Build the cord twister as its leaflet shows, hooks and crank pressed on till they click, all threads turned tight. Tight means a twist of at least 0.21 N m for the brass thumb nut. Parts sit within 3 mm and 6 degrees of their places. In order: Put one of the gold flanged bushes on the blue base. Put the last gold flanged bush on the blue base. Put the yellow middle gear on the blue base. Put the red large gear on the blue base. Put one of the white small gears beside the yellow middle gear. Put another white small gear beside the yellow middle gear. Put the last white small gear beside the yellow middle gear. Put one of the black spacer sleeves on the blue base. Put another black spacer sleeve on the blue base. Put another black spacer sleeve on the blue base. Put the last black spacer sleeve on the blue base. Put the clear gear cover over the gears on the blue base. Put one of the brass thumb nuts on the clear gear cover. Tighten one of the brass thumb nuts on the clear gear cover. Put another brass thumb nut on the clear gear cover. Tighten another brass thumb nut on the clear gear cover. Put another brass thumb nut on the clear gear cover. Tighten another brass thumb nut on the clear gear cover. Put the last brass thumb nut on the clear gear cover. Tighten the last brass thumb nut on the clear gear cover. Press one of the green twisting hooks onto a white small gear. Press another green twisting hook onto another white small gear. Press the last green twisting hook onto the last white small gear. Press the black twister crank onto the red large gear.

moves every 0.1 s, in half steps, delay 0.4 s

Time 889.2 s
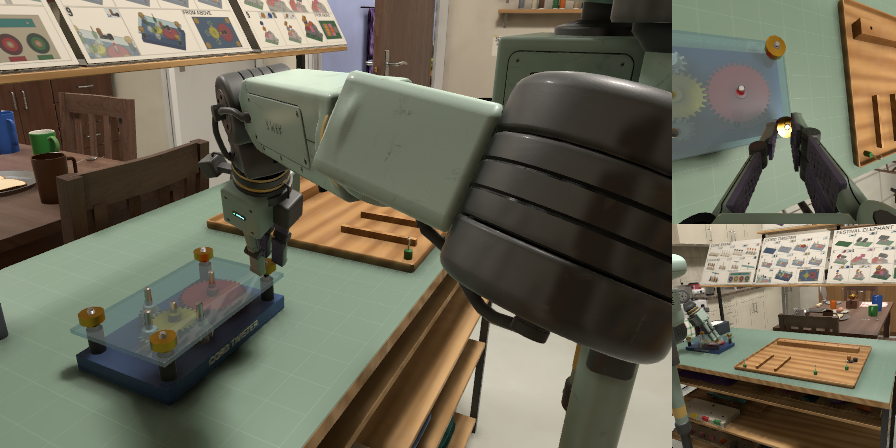C521 R476574408493588547558465573017e524522300

R505510504496528515500
R502512504497520510500
R502512504498514506500
R502512504498514506500
R502512504498514506500
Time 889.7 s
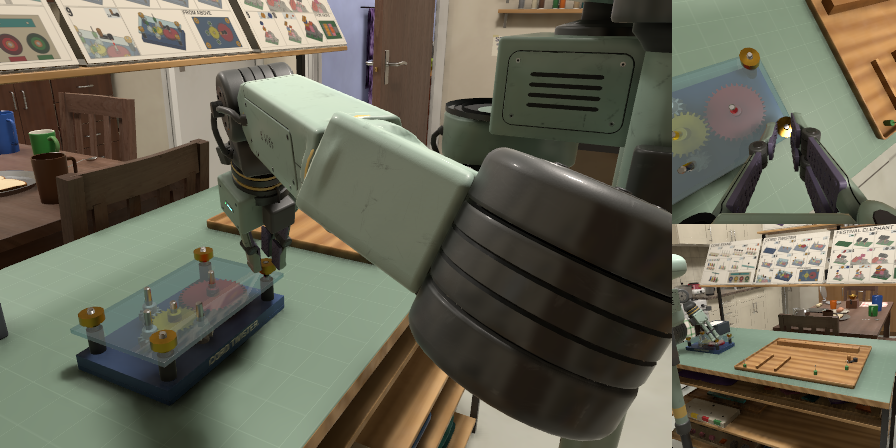C521 R476574409492588547583480552016e521528299

R502512504497514508500
R502512504496522512500
R502512504497532518500
R502512504495538519500
R502512504495538519500
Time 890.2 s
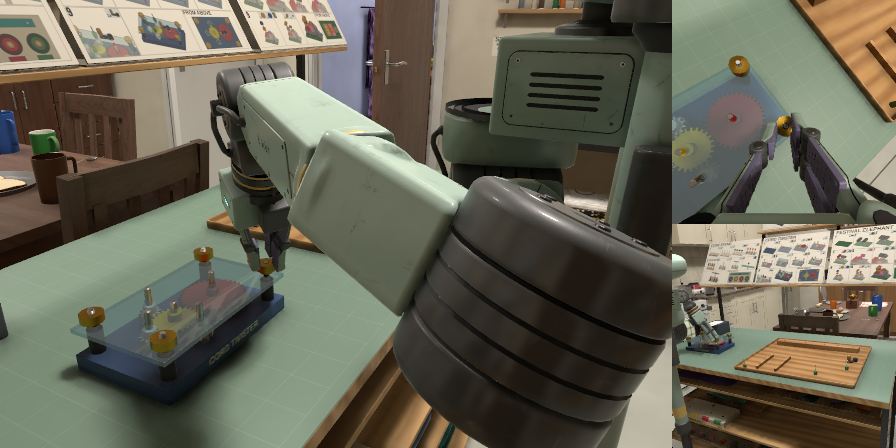C521 R476573409492588547591487540016e519531299

R502514504495538519500
R500514503495536519500
R499514504495536519500
R499514504495536519500
R499514504497538520497
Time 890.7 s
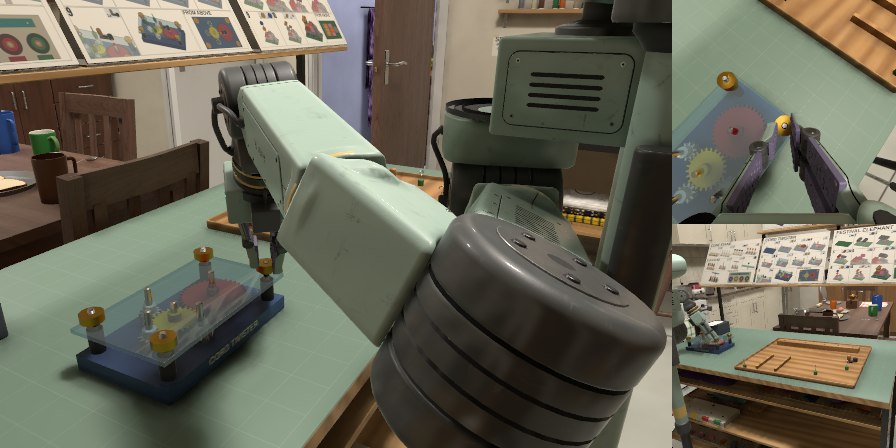C521 R476573409492588547599502513016e517537299

R498514503497538520492
R496514505495536519500
R495512506495532519505
R495512506499518512500
R495512506
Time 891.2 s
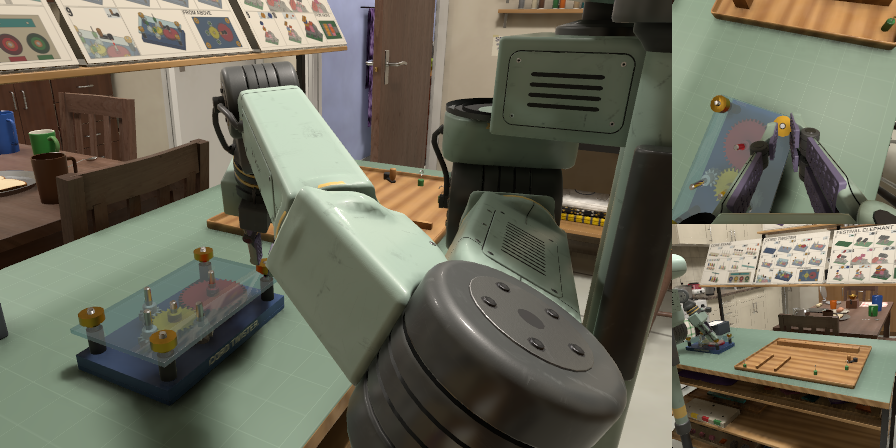C521 R477573409493588547596519480013e514543299

hold
hold
R499502502500500500500
hold
R499502502
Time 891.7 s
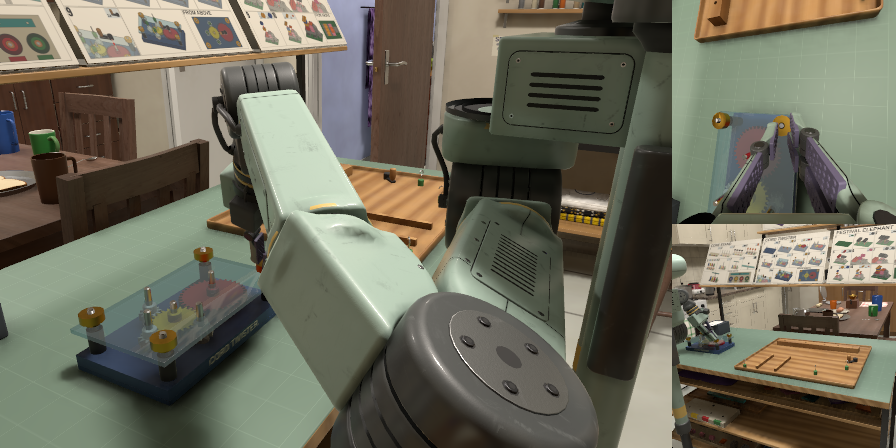C521 R476573408493588547589527463014e513545300

hold
hold
R502504501500500500519
hold
hold
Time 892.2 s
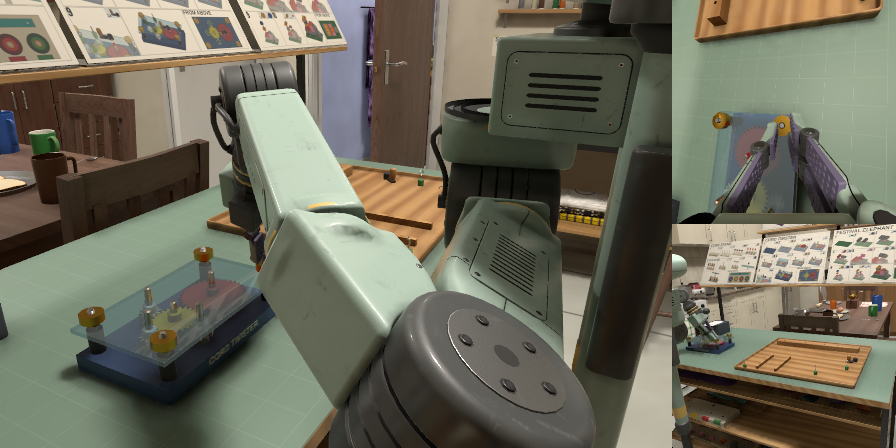C521 R476573408493588547589526463014e513545300

hold
R499500502
hold
R498500499502480491500
R498500499505446471500
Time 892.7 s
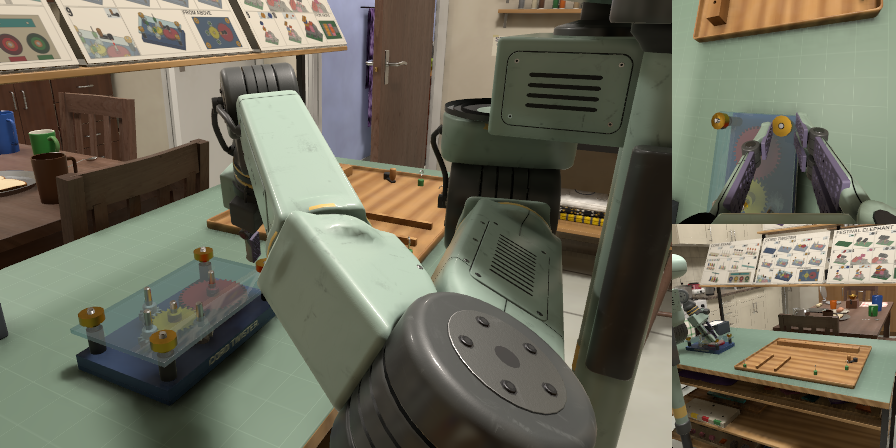C521 R476574409493588547589526463034e513545300

R500500500506420456500
R501500498507412452500
R501502498508410453500
R501500498508410453500e533438503
R500500500507412452500
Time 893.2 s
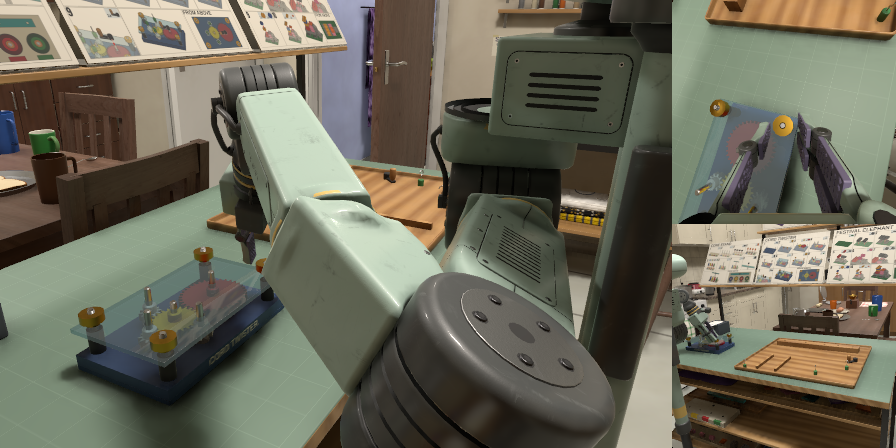C521 R476574409493588547599509496034e515539299

R500500500507410452500
R500500500507412455500
R501500498507412455500e527446514
R501500498508412453500e514480505
R500502500508410453500e503498500
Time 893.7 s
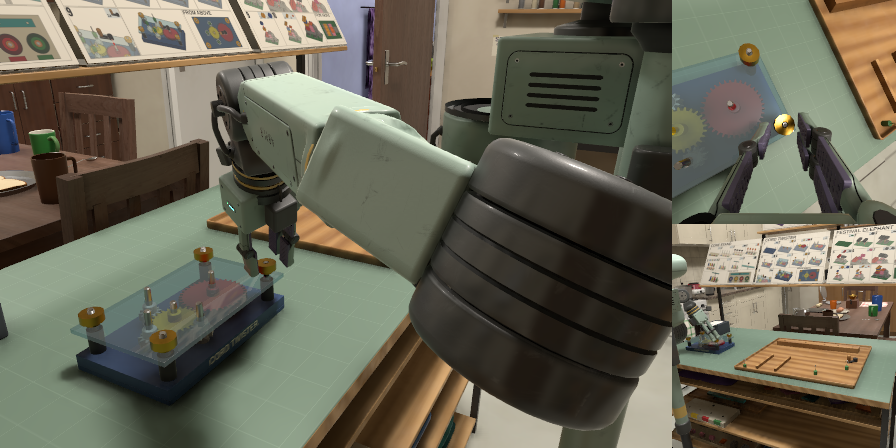C521 R476574408493588546565469569034e523522300

R500500500508412453500e500502500
R500500500507412452500e498502499
R500500500505430464500e500500500
R500500500502464481500
hold
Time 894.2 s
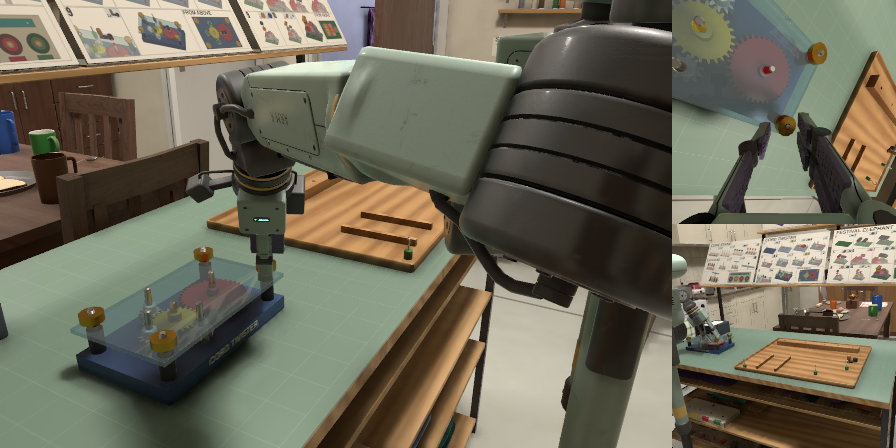C521 R476574408493588547478453585034e527516302

hold
hold
R500500500500500500481
hold
hold
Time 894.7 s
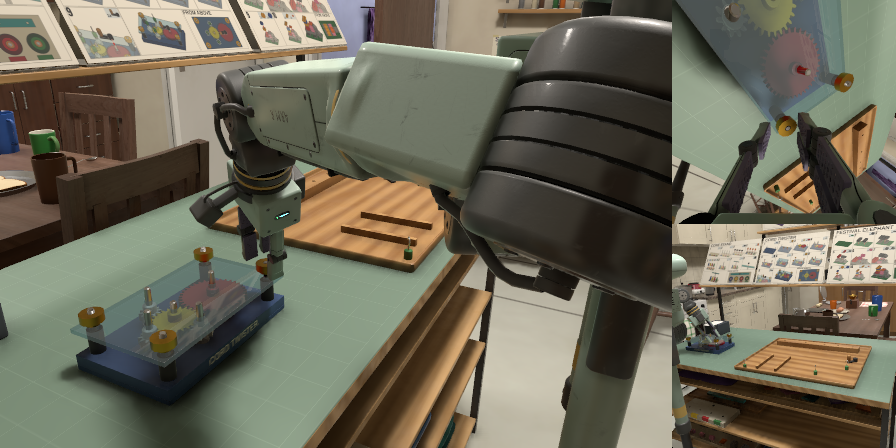C521 R476574408493588546445458572034e527515302

hold
hold
hold
R500500500501508506500
R500500500499522512500
R499500502498532516500
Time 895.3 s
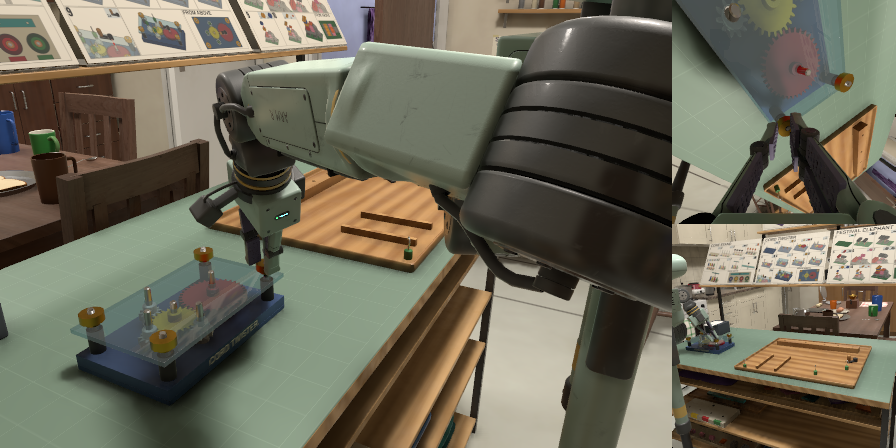C521 R476574408493588546445458572015e527515302

R499500502498536519500
R500500500497536520500
R500502500497536520500
R500502500497536518500
R500500500497536518500
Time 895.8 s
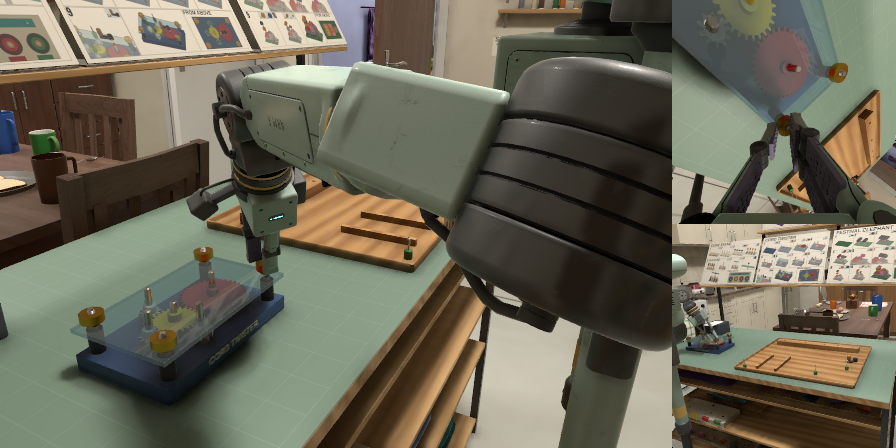C521 R476574408493588547466454582015e525520301

R499500502498536519500
R499500502498536519500
R499500502498534519500
R499500502497534520500
R500500503497536520500
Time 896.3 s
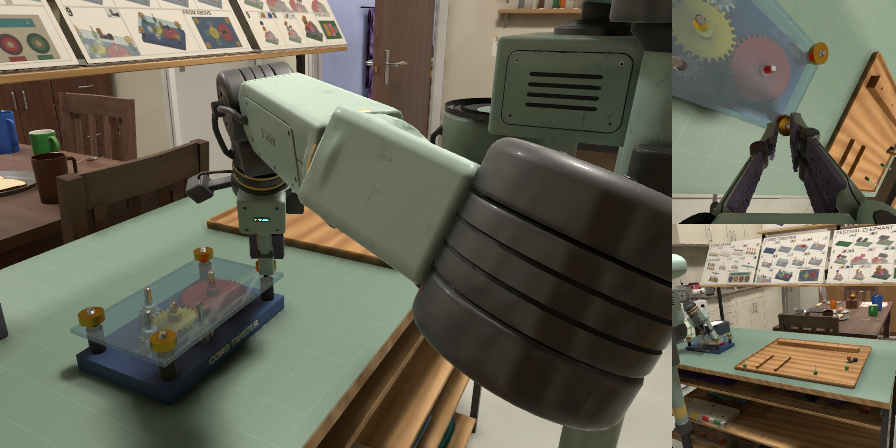C521 R476574408493588547503453588015e522528299

R500500503498536519500
R500500503498536519500
R499500504498536519500
R499500504498536519500
R500500503498536519500
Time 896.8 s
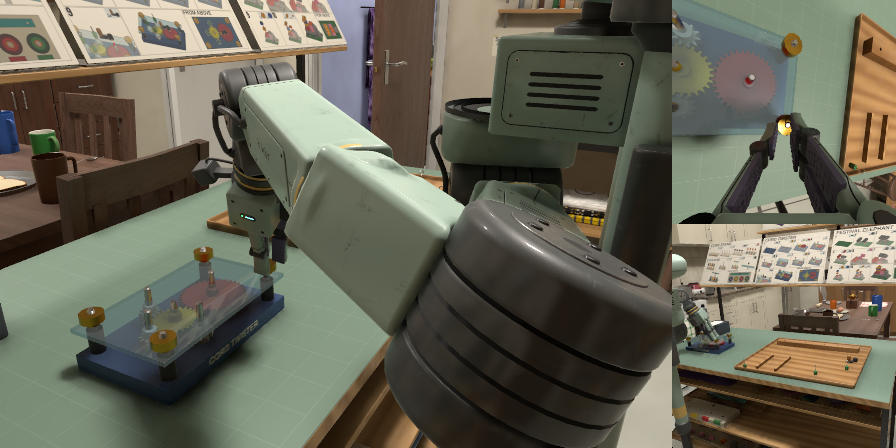C521 R476574408493588546539460583016e519534299

R500500503498536519500
R500500503498536519500
R502500504498536519500
R502500504498536519500
R502502504499528514500
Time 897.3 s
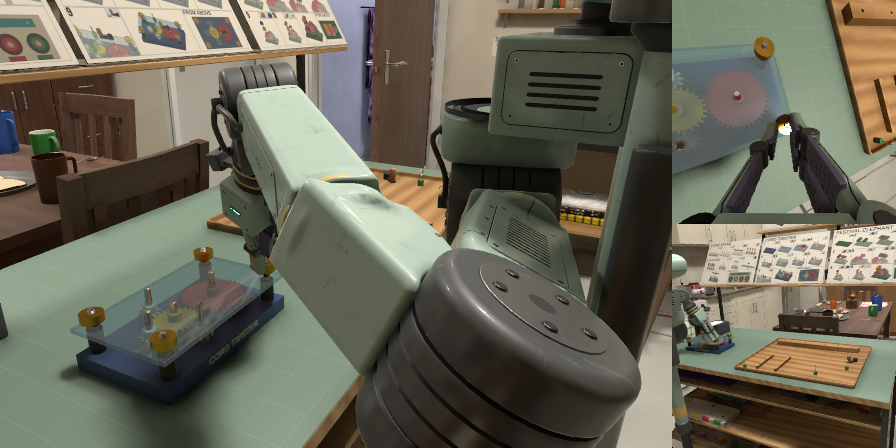C521 R476574408493588546570472565015e516540299

R500502503501514506500
hold
hold
hold
R500500500500500500500
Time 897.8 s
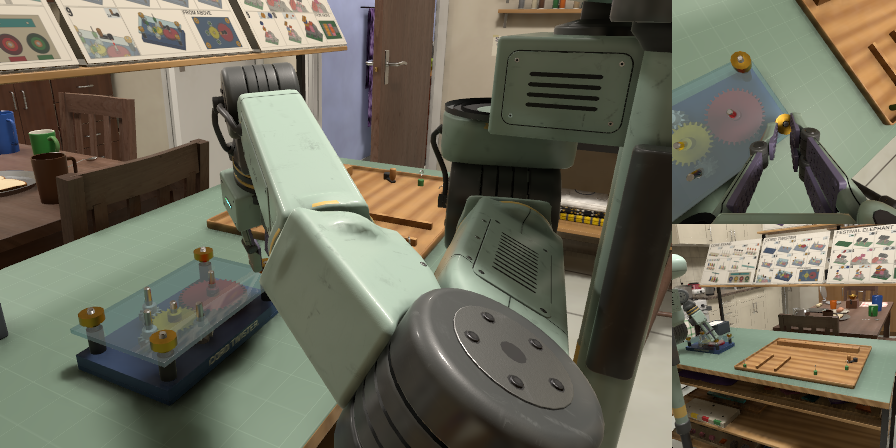C521 R476574408492588547588484545015e514545299

hold
hold
hold
R500500500500500500519
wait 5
R500500500502486491500
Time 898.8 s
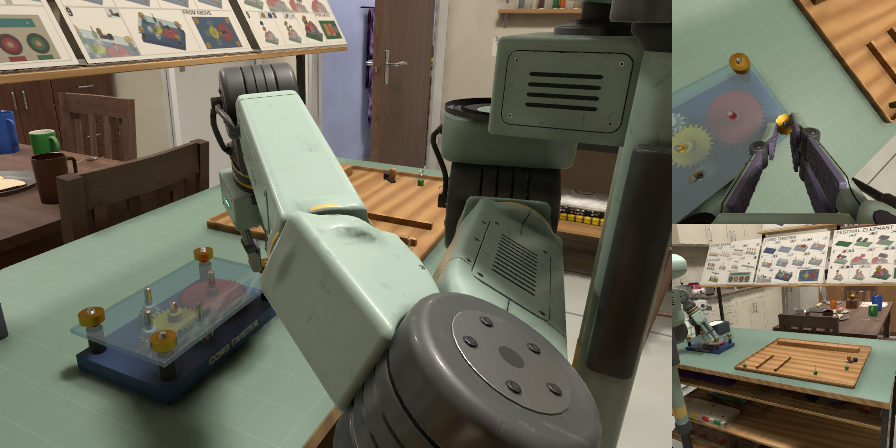C521 R476574408493588547588484544022e514545299

R502502501504452472500
R502502501506424459500
R502502501507412455500
R502500501507412455500
R501500498507410452500
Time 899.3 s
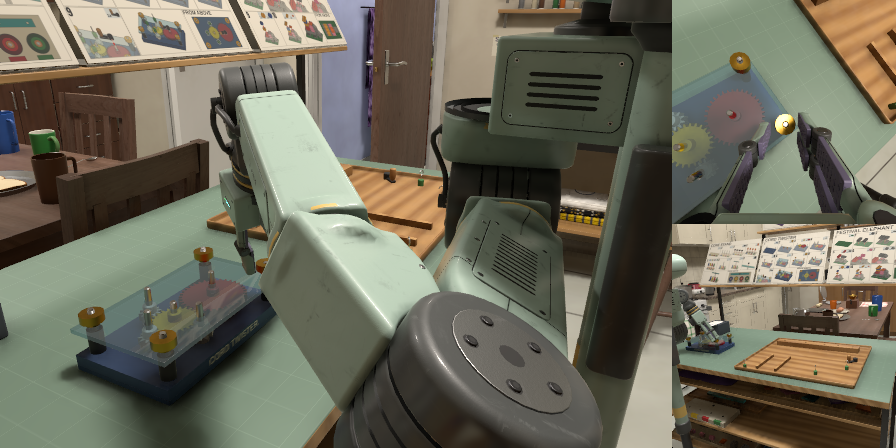C521 R476574408493588547583479551034e515543299

R501500498508410450500
R500500500508410453500
R500498500507412455500
R500500500507410452500
R500500500508412453500e512474507
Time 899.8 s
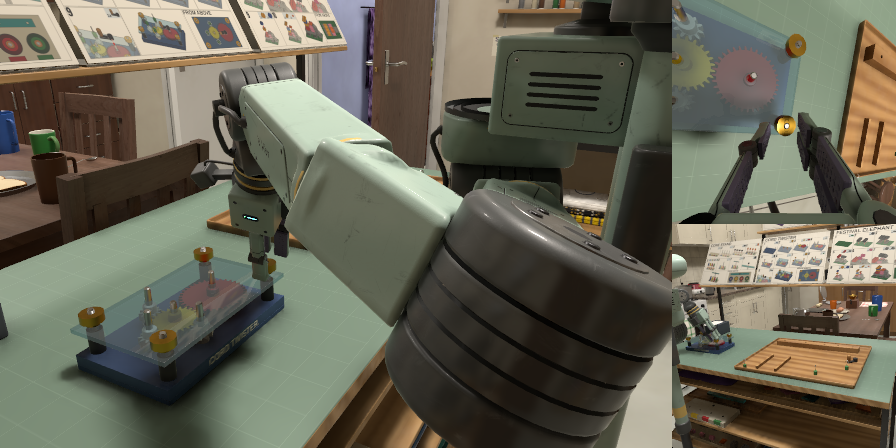C521 R476574408493588546497453588034e522526300

R500500500508412453500e501504498
R502500501508412453500e498510496
R500500500507410452500e508482506
R500500500505424461500e510476507
R500500500503458480500
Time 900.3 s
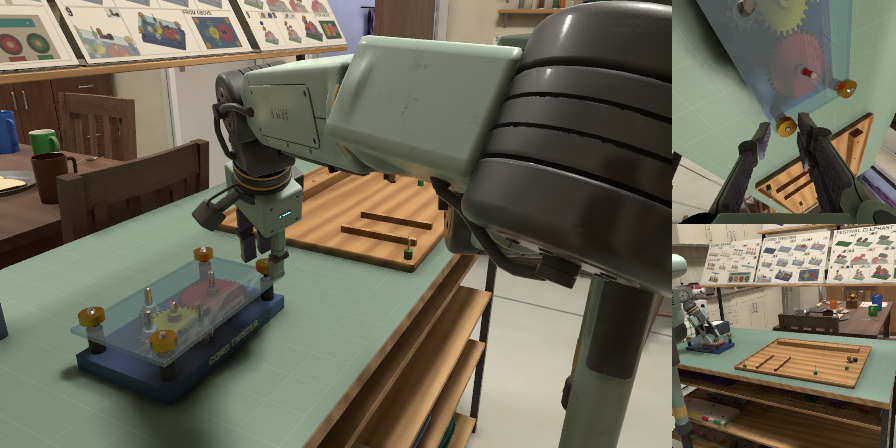C521 R476574408493588547424465555034e527516302

R500498500502488494500
hold
R500500500
hold
R499500502
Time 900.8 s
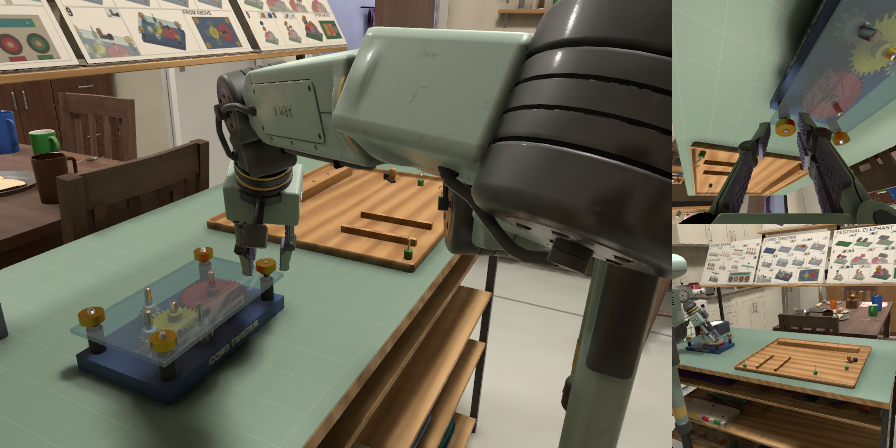C521 R476574408493588547400492499034e528512303

R498498503500500500481
hold
hold
hold
hold
R500502500
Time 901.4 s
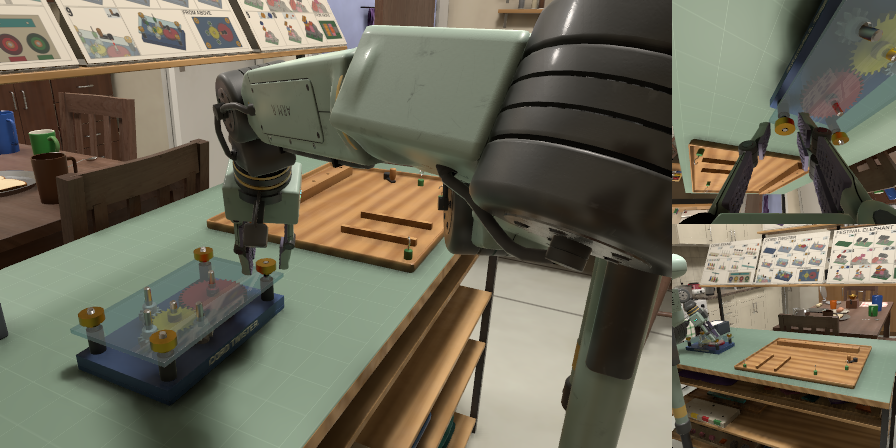C521 R476574409493588547400493499031e527512303

R500502500499504502500
R500502500497534518500
R499502502495572536500
R497502500493592548500
R497504500491600554500
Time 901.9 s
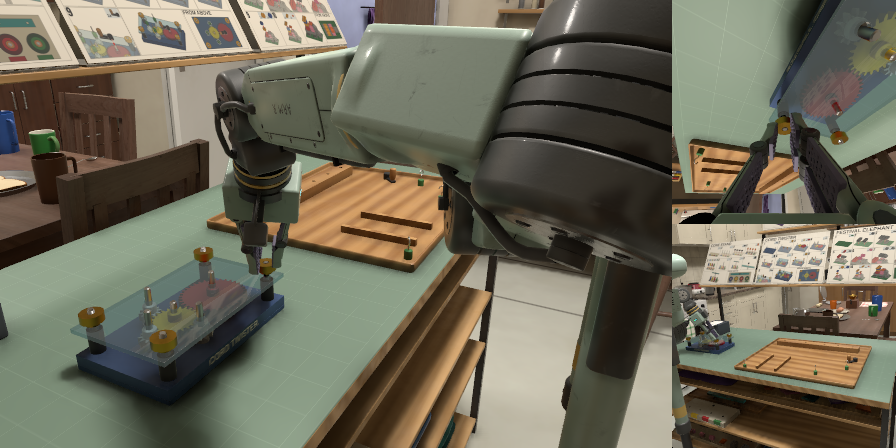C521 R476573409493588547400492500015e528512303

R497504500491600554500e463580489
R497502500491602554500
R498502503493600552500
R498502503493598552500
R498502503495578542500
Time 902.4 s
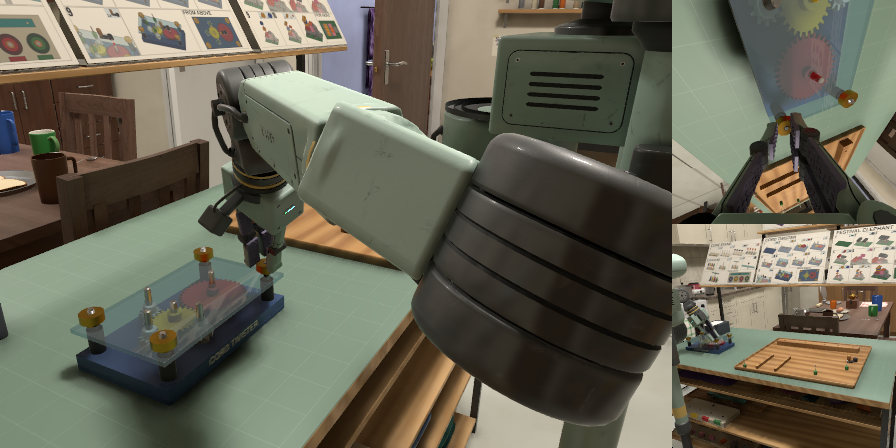C521 R476573408493588546440459569015e520530299

R499502504497554530500
R499500504499538522500
R499500504498536519500
R499500504498536519500
R499500504498536519500
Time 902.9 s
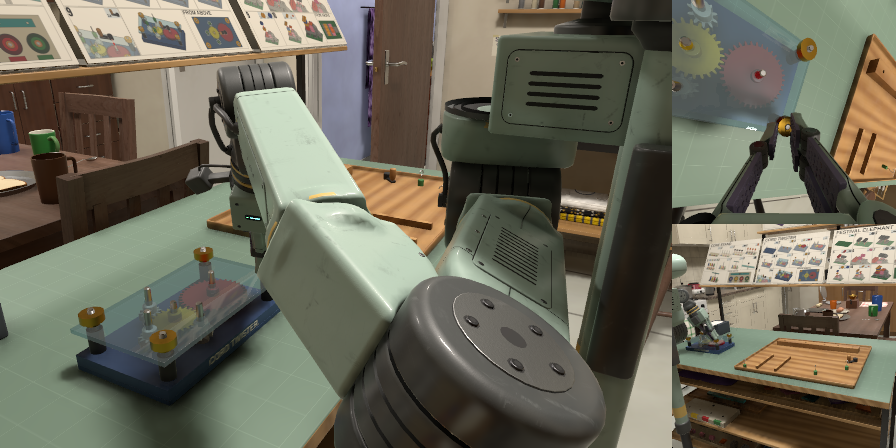C521 R476574408493589546525457587016e513544300

R502500504499536517500
R502500504499536517500
R501500506498536519500
R501500506498536519500
R502500504498536519500
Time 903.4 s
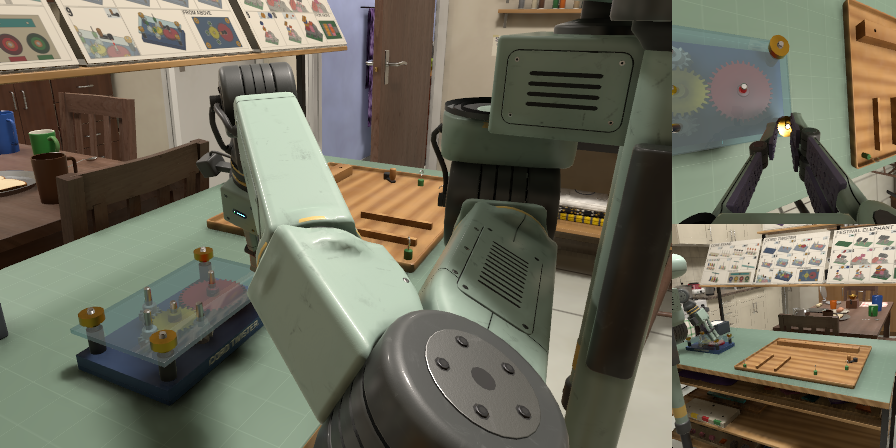C521 R476574408493589546555465576016e511549300

R502500504501536518500
R502500504499536517500
R502502504498536519500
R502502504498536519500
R502502504497536518500
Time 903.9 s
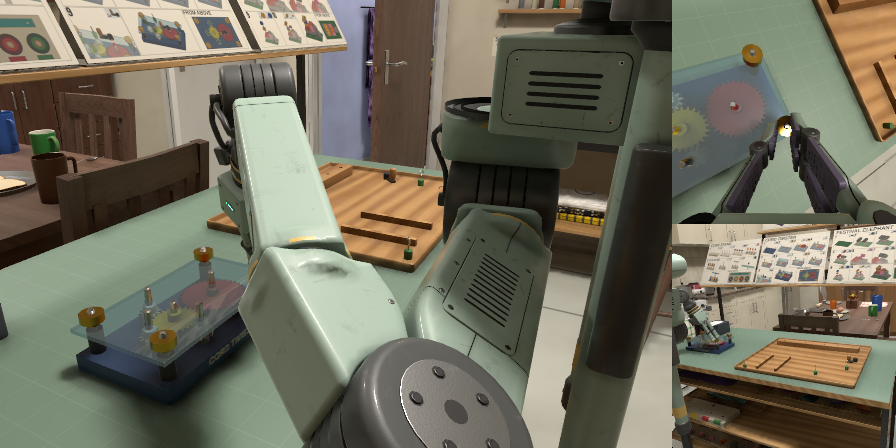C521 R476574408493588546581479554016e508554302

R500502503497536518500
R500502503498536519500
R500504503498536519500
R500504500498536519500
R500504500497536518500
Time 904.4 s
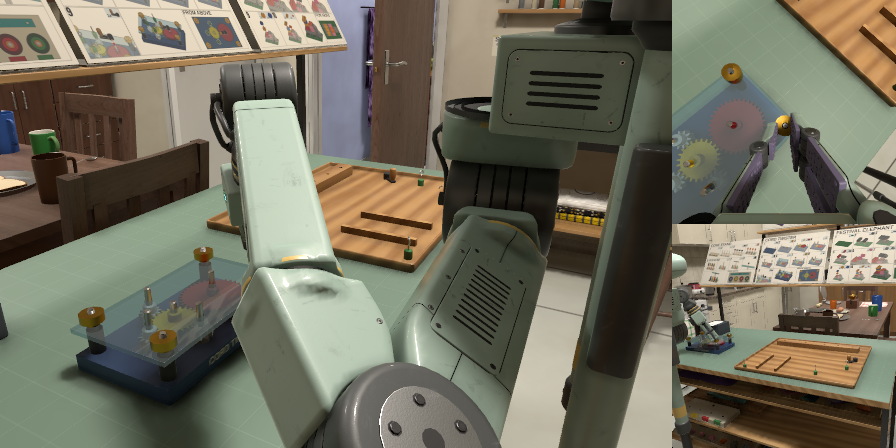C521 R476573409493588546597495525015e506559303

R499504502497536518500
R499504502497534518500
R499504502497534520500
R497504500497534520500
R497504500498534519500
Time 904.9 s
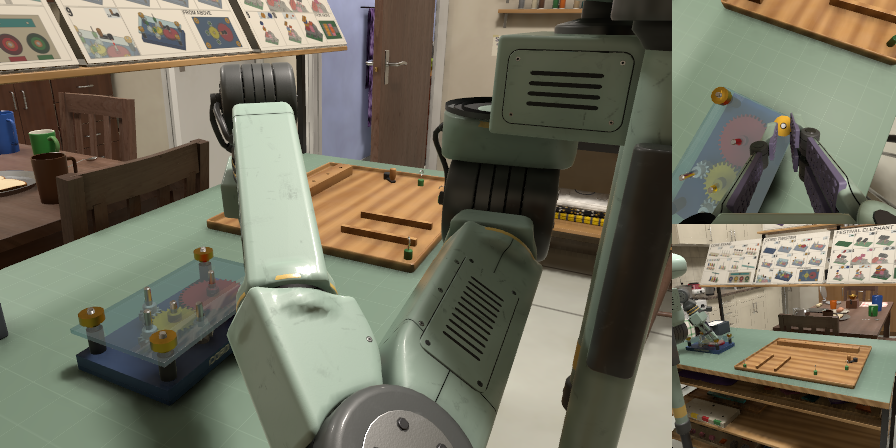C521 R476573409494588547599512492015e504563305

R496504502497524513500
R498502503
hold
hold
R500500500500500500500
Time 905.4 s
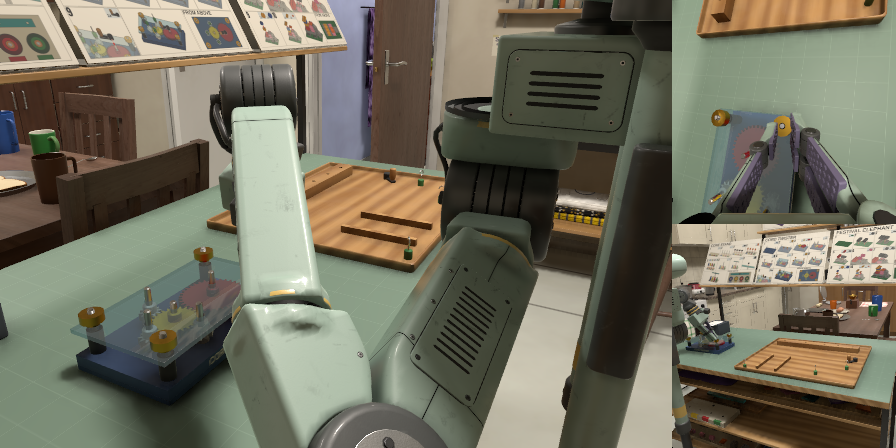C521 R476574409493588547590526464016e503567306

hold
hold
hold
R499500502500500500519
hold
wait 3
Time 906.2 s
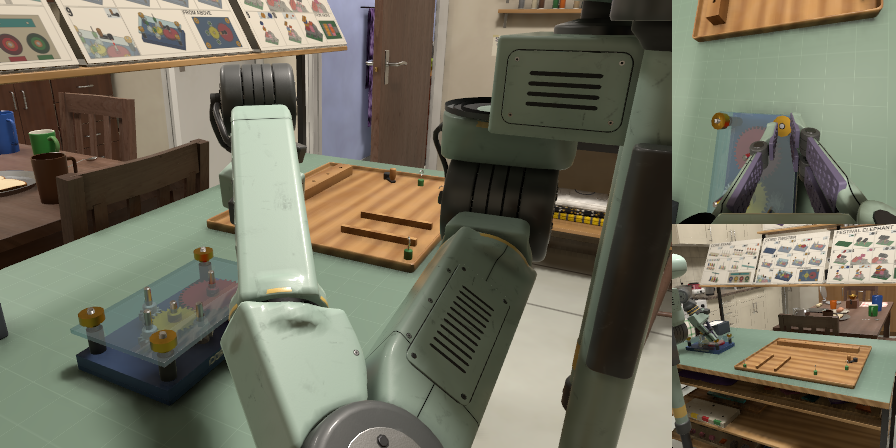C521 R476574409493588546589526463015e502567307

hold
R500500500501492496500
R500500500504458478500
R499500502506424462500
R500500500508408453500
